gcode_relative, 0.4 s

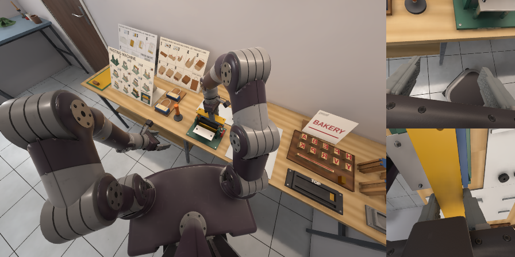R 411 -192 155, -18 -22 -96, 78 -62 -1, 39. L 326 110 131, 36 -50 -79, -80 -60 1, 94. Base. Camera 8 -10 752, 50 -7 -86, -15 -99 0

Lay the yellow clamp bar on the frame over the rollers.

T1 G91 G1 X-1.2 Y-0.8 Z-10.2 A-0.1 B-0.4 C0.0 S29.4
